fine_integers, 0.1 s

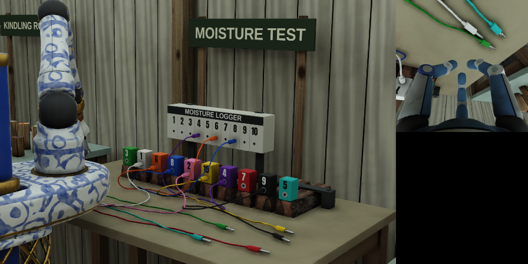R 388 333 889, 21 17 -96, 0 98 17, 23, tips 0 -19 146, 17 10 147, -17 10 146. Base. Camera -921 -1345 1364, 75 64 -18, 65 -76 1
38838,33311,88912,219,29147,2545,2274,0,-1908,14625,1704,990,14661,-1682,952,14641,0,0,0

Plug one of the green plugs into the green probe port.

37885,36210,88186,-1877,29779,1814,2253,0,-1944,14617,1677,969,14649,-1680,972,14649,13,2,0
